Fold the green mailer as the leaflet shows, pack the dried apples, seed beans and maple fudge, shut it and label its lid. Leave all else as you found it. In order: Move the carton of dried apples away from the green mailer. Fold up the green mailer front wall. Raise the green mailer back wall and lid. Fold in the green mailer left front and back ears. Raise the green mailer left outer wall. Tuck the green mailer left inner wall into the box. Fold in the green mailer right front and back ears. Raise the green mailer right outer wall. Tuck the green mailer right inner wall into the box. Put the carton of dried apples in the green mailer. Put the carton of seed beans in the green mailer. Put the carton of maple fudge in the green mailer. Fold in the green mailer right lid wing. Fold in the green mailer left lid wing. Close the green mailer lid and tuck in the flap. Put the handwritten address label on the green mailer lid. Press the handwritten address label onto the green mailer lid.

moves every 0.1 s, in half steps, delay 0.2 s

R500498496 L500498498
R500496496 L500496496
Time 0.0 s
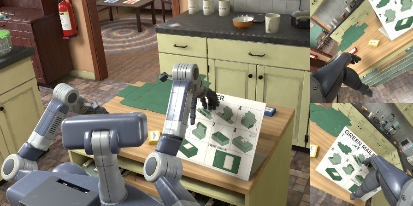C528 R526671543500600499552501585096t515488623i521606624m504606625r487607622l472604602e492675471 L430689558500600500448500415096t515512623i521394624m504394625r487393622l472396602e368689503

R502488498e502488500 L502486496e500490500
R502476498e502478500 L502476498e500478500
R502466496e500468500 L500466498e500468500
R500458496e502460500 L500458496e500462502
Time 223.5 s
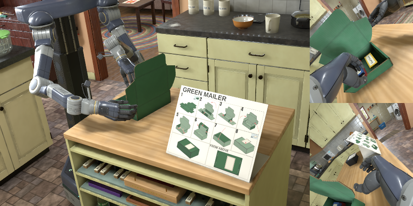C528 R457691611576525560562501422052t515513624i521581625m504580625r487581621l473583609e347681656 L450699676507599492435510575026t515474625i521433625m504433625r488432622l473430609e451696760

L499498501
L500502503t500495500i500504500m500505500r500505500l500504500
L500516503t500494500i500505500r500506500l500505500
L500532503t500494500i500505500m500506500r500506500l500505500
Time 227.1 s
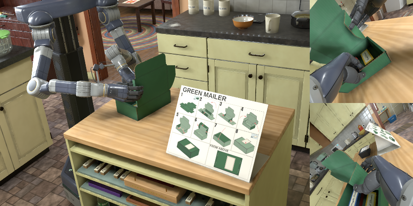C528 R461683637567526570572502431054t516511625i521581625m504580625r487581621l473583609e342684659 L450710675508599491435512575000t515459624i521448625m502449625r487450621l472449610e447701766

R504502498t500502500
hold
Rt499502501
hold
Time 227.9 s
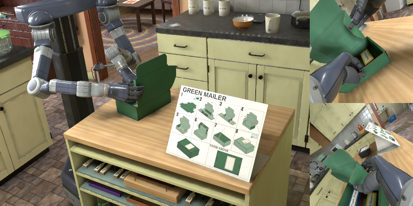C528 R462683637566526570572504431046t515516624i521577625m504576625r488577621l473580609e343683658 L450710675508599491435512575000t515459624i521448625m501449625r487450621l472449610e447701766

R509496511i500495500m500495500r500495500
R507496510499500499500i500495500m500495500r500495500l500496500
R507496507i500495500m500495500r500495500l500496500
R510496504499500499500t501500500i500495500m500495500r500495500
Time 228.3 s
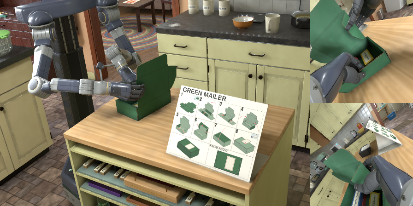C528 R464682639566526571572505431043t514513624i521571626m504571625r488571621l473576609e344683657 L450710675508599491435512575000t515459624i521448625m502449625r487450621l472449610e447701766

R510496501i500494500m500501500r500495500l499496500
R508496500i500494500r500495500l499496500
R506496497499500499500t501506500i500497500m500499500r500495500l500494500
R506496494t503526496i500490497m500492498l500492500
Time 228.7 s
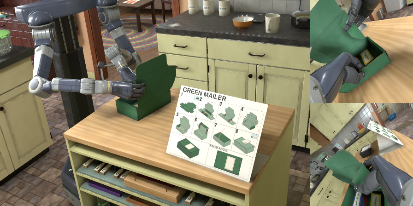C528 R466681639566526570572504431041t514512624i521566626m504570625r487565622l472571609e345682657 L450710675508599491435512575000t515459624i521448625m502449625r487450621l472449610e447701766

R504496493t505543488i499482493m500487496
R501498490499502499500t505545482i499478490m500487495r501494498
R500498489t503527488i499480490m500492497r501494498
R501496487t502523489i499474488m501489497l500492500
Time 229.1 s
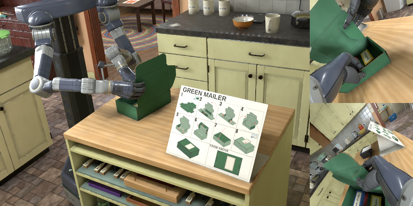C528 R466680638566526570572503431005t516538620i520557623m504560623r488562621l472564609e346682657 L450710675508599491435512575000t515459624i521448625m502449625r487450621l472449610e447701766

R498496487499500499500t502524488i501472487m501488497e500490492
R495496487t503526487i501472487m501488496l500492500e497492494
Rt503529485i499471486m500487496r500498500l500494500
R497496492t503531484m500487495l500494500
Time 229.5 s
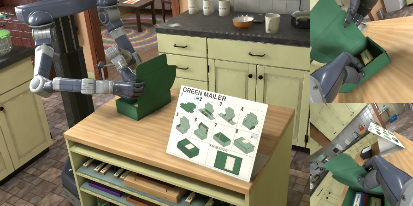C528 R467680637566526570573502431002t516538621i520555624m505555623r488557620l472557610e347681656 L450710675508599491435512575000t516459624i521448625m502449625r487450621l472449610e447701766

Rt503533483i498471485m500486495l500495499
Rt503535482m501487494r500498500l502496499
hold
Rt501523490i499483492m501492496r500499500l501498499 L500526503t503472486i499513494m503507496r501504499l501501499
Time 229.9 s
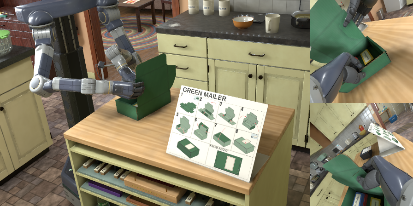C528 R467679637566526570572501431002t516536622i521552625m503552625r488555620l471551610e347681656 L450710675508599490435512575000t516459624i521448625m502449625r487450621l472449610e447700766

R496498496t500504499i500497499m498498499r500501500l499500500 L500520503t500495498i500502499m501501499r500501500l500501500
R493498496t500499500i500502500m497501500r500503500l499502500 L500512503t500501500i500499500m499499500r500499500l500499500
R489498495t500498500i500503500m499503500r500504500l500503500 L500506503t500502500i500498500m499498500r500497499l499498500
R483496492t500498499i500504499m499504499r500505500l500503500 L499484504t500503500i500497500m499497500r500496500l501498499
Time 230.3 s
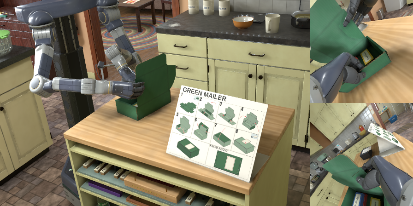C528 R467679637566526570572501431004t516534623i521553626m504553625r488554620l471552610e346681656 L450710675508599491434512575000t516461624i521447625m503448625r487449622l472449610e447700766

R477496492499500499500t500495500i500509500m500509500r500507501l500509500 L494446506t500505500i500493500m499492500r500495500l500492500e522480471
R477496489497500497500t499492500i500513499m500513499r500509501l500516500 L503422508496498504500t500514500i500485500m500485500r500483500l500484500
R478498482t499492501i500513500m500512500r499507501l501513499 L526430514489498512500t499521500i500478500m500480500r500481500l499479501
R477500475t499493501i500506500m500506500 L553452520481498520500t499519500i500481500m502481500r499481500l500481501
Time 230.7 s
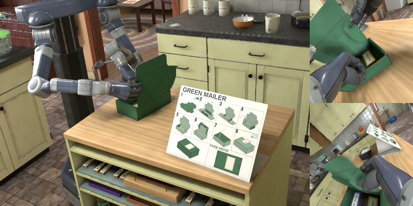C528 R463679634567526570572501431018t516528623i521561625m503560625r488561620l471558610e344681656 L450703675507599492434511574009t516465624i521441625m501442625r487444622l472443609e449699763

R474500472t500497501i500500501m500500501r499502501l501503499 L578476525471496530500i500489500m502487500r501487500l500486500
R471500470t500501500 L594490532464496538500t500505500m502494500l501491499
R470498465t500505500m501499500l500501500 L598496533463496539500
R460502478493500504500t500505500e477488492 L600496532461494538500
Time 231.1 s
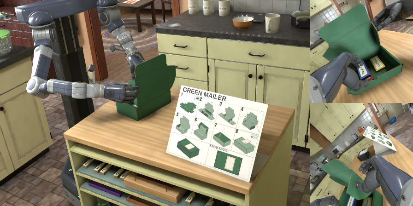C528 R458679628567526570572500431033t515520624i521569626m503568625r487567621l473570609e342681656 L463694678489596475430510571050t515486624i521420625m503420625r487421622l472420610e451699767

R441508518478500517500 L600498529461494538500r500499500
R426514554465500528500t500502500 L598498530463496539500
R422514570460500531500 L595496530463496539500
R437516575458500532500e422480509 L595496530461494538500
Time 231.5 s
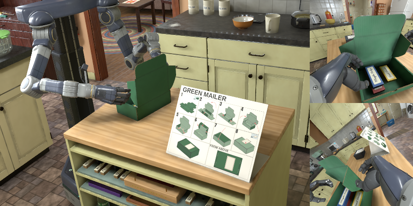C528 R445682629563543564572498430027t515526624i521568626m504568625r487568622l472570609e330680657 L486693684462575446424508565052t515487624i521420625m503420625r488419622l473417609e447704779

R465516583460500533500 L597500529461494538500
R496516591460498533500 L597500523464494538500
R526516597458498535500 L591500512467494535500
R545518601455498535500 L579500490474496527500
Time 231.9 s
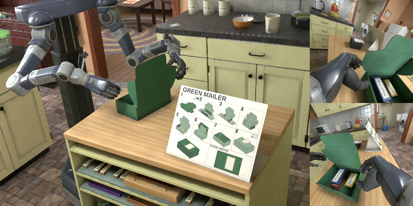C528 R435686643551571548572495431027t515526624i521568626m504568625r487568622l472570609e319676658 L504692689448548429421504561052t515487624i521420625m503420625r488419622l473417609e450702780

R550516601455498535500 L564500456485498516500
R550516601457500533500e643450457 L540500433493498507500e545464465
R550516601455500532500e672444477 L503500425
R549524591458500529500e670456502 L477500437
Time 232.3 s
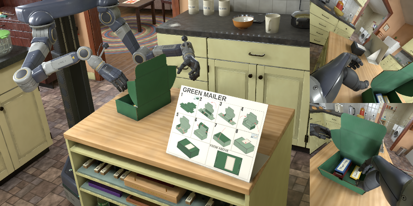C528 R446691666526595518575492434027t515526624i521568626m504568625r487568622l472570609e341664646 L522691681443525422419500559052t515487624i521420625m503420625r488419622l473417609e463694774

R541542567469500523500e632478521 L479500466
R529548539481500515500 L490498493
R512528517
R500508506499500501500
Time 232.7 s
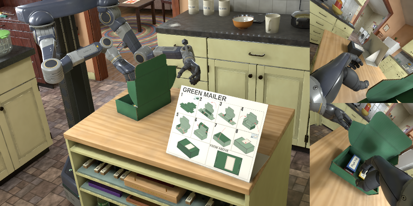C528 R454699679508599494576490436027t515526624i521568626m504568625r487568622l472570609e369658648 L519691673443525422419500559052t515487624i521420625m503420625r488419622l473417609e463693771

hold
hold
hold
hold
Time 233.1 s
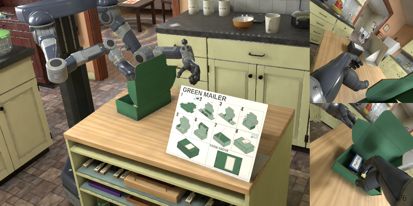C528 R455700680508599493576490436027t515526624i521568626m504568625r487568622l472570609e371659649 L519691673443526422419500559052t515487624i521420625m503420625r488419622l473417609e462694771

R496498502
hold
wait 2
R501516499t500504500i500494499m500496500r500495500l500495500 L499498499
R504534496 L500496497
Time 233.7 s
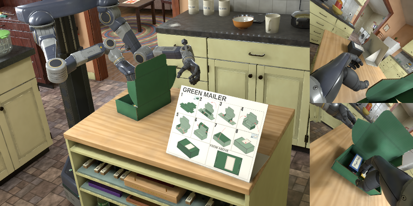C528 R454700680508599493576490436027t515526624i521568626m504568625r487568622l472570609e370659649 L519691673443526422419500559052t515487624i521420625m503420625r488419622l473417609e462694771

R503540497t500504500i500494500m500496500r500494500l500495500
R500534497t500504500i500496500m500496500r500494500l500495500e496514504
R499522499i500496500m500496500r500494500l500495500e499504501
R501508499t500504500i500495500m500496500r500494500l500496500
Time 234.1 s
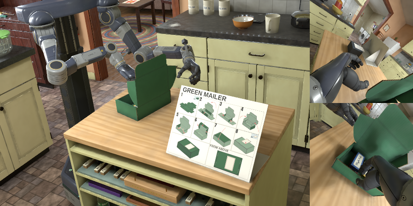C528 R455706679508599493576490436018t515530624i521562625m504564625r487563622l472565609e370662650 L519691672443526422419499559052t515487624i521420625m503420625r488419622l473417609e463693770

Rt500504500i500496500m500496500r500494500l500496500
Rt500504500i500495500m500496500r500494500l500496500
Rt500504500i500495500m500496500l500496500
R497500500t500501500i500495500m500495500l500495500
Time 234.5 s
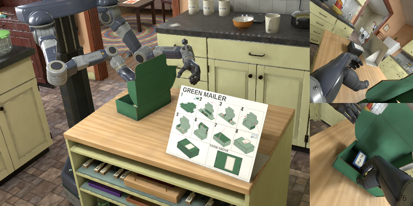C528 R456709679508599493576490436009t515534624i521557625m504559625r487555622l472560609e369662650 L519691672443526422419500559052t515487624i521420625m503420625r488419622l473417609e463693770

R497508500t500499500m500495500l500496500
R497516500i500499500m500495500 L496500502500502500500
R499520501t502518494i500491496m500498498r500497500l500496500 L486500509500506500500
R499518501t504534484i499482491m500495496 L475498518500508500500
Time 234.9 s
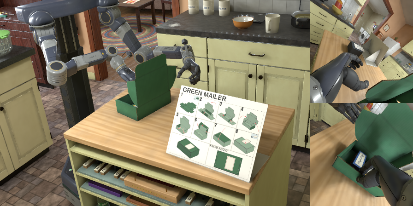C528 R456710679508599493576490436002t515536625i521552626m504553625r487551622l472554609e369663650 L519691672443526422419500559052t515487624i521420625m503420625r488419622l473417609e463693770

Rt506544474i498476487m500491494 L469496520500508500500
Ri498476487r502492496 L468498519500510500500
Ri498474486r502491495l501498499 L465500513500510500500
L461498509501510501500
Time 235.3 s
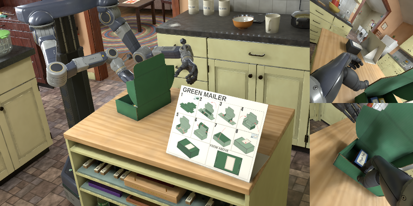C528 R456713679508599493576490436000t515540623i520551625m504551624r487550623l472551609e369664651 L515690675440526425422499562051t515486624i521420625m503420625r488419622l473417609e461695772

R499506499500502500500r502492496 L456492502501510501500
L455484498500508500500t501504500
L453480491500506500500
L454480484t502506500
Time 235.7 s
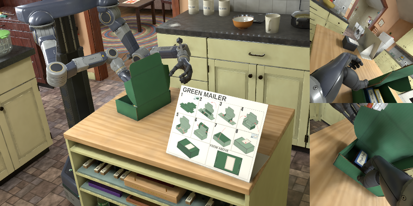C528 R456713679508599493576490436000t515539623i521551625m502550623r487549622l472550609e369664651 L507690678434526429427499568049t514483624i521420625m503420625r488419622l473417609e458697774

L458480477t502506501
L464480471t503506501
L471480467t503505501
L478482468t503503500
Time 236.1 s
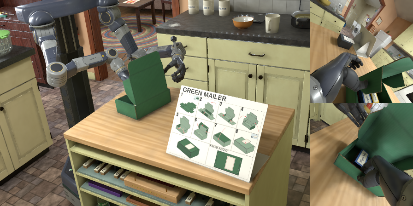C528 R456713679508599493576489436000t515539623i521551625m502550623r488549622l473549608e369664651 L498686675432526431428499570051t513485624i521420625m503420625r488419622l473417609e455699774

L488488480
L494494492t502500500
Lt502499500
Lt502498500
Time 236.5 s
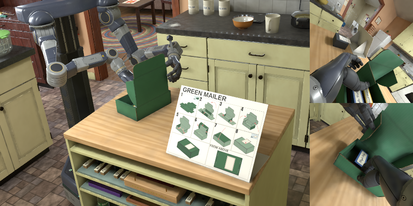C528 R456713679508599493576489436000t515539623i521551625m502550624r487549622l473549608e369664651 L494683669432526431429499570056t515490624i521420625m503420625r488419622l473417609e455698772

L497498500t501496500i500504500m501504500r500504500l500504500
L491498492497502497500t500495500i500505500r500505500
L485498483494506494500t500495500m500504500r500505500l500504500
L484496485t500495500i500504500m500504500r500505500l500504500
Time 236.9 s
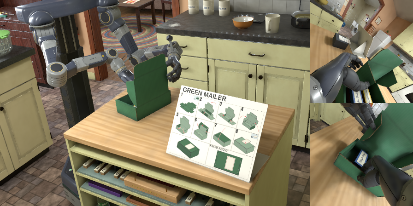C528 R456713679508599493576489436000t515539623i521551625m502550624r487549622l473549608e369664651 L494683669432526431429499570054t515489624i521421625m504420625r488420622l473418609e455698772

L484496490t500501500i500504500m500504500r500505500l500505500
L486494495499500499500m500504500r500505500
L491496495i500504500m500504500r500505500l500505500
L496496493499500499500m500504500r500505500l500505500
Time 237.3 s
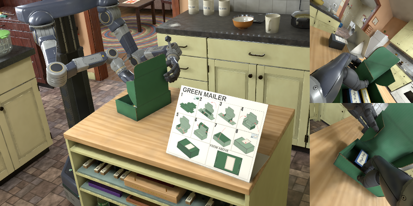C528 R456713679508599493576489436000t515539623i521551625m502550624r487549622l473549608e369664651 L491682666431526433431502572043t514485624i521427625m504426625r488427622l473424609e455698771

L498494493i500504500m500504500r500505500l500505500
L500494494499498499500i500503500m500504500r500505500l500505500
L503496494i500503500m500504500r500505500l500505500
L504496496499500499500i500504500m500504500r500505500l500505500
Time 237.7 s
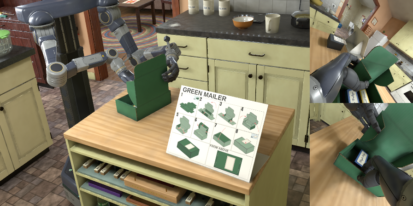C528 R456713679508599493576489436000t515539623i521551625m502550624r487549622l473549608e369664651 L490681665431526433431503572042t514488624i521431625m504431625r488433622l473430609e455698770

Rt505540476i497474485l500499500 L504494498m500504500r500505500l500505500
L506494500499500499500i500504500m500504500r500506500l500505500
L507494501i500499500m500504500r500500499l500505500
L507494501499500499500m500504500l500505500
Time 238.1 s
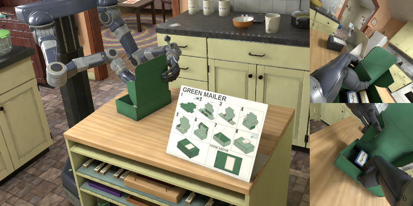C528 R456713679508599493576489436000t515539623i521551625m502550624r487549622l473549609e369664651 L491680664431526432431505572039t514489624i521435625m504436625r487439622l473437609e456697769

L507496501m500505500l500505500
L504496501499498499500t501487499i500504499m500501499r500500501l500499500
Rl501498499 L501496501r500499500
Lt501487499i500505499m500501499r500501500l500499500
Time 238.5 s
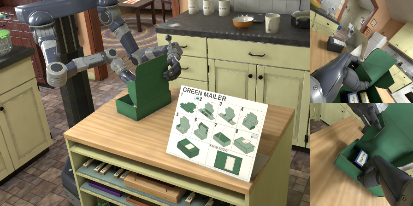C528 R456713679508599493576489436000t515539623i521551625m502550624r487549622l473549609e369664651 L493680664431526432431506572037t514489624i521434625m504440626r487438621l473442609e457696769

Lt500493500i500504500m500505499
Lt500494500i500505500m500506499l500502500
Lt500493499i500506499m500506498l500503500
L499498501t500490498i499507498m500507498l500504500
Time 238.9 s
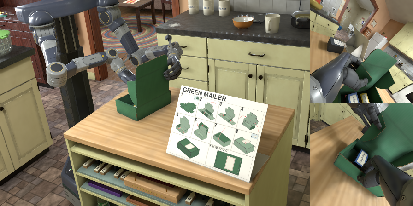C528 R456713679508599493576489436000t515539623i521551625m502550624r488549622l473549608e369664651 L493679664432525431430507571026t515479624i521438625m504440625r487439621l473441609e457697769

Lt501489498i499507498r500501500
Lt501490498m500506498
Lt501490498i500506499m501506498l500502500
Lt501490498i500506499m501506498r500501500
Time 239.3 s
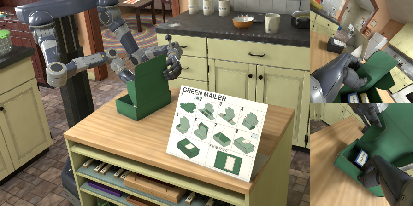C528 R456713679508599493576489436000t515539623i521551625m502550623r488549622l473549608e369664651 L493679664432525431430507571016t514475624i521443624m504445624r487439621l473445609e457697769

Lt500490498i500507498m501506498l500502500
Lt500489498i500507498m500507498r500501500l500503500
Lt500489497i500508497m500508497r500502500l500503500
Lt501488497i499508498m500508497l500503500
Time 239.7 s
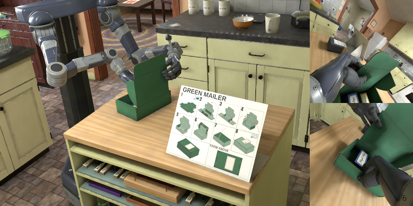C528 R456713679508599493576489436000t515539623i521551625m502550623r488549622l473549608e369664651 L493679664432526431430507571007t515469623i521447624m505448624r488441621l473447609e457697769

Lt501487496i499508497
Lt501485496i499509497m501508497r500502499
Lt501482494i500510496m501509496
Lt501481494i499511496m501510496
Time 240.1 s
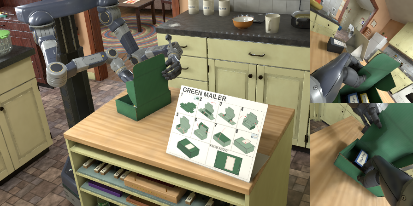C528 R456713679508599493576489436000t515539623i521551625m502550624r488549622l473549608e369664651 L493679664432525431430507571002t515468623i520450624m504451624r488443621l473450609e457697769

Lt501479493i499512495m500511495
Lt501478492i498512495
Lt502476491i499512495m498511494r500501500
L497498500
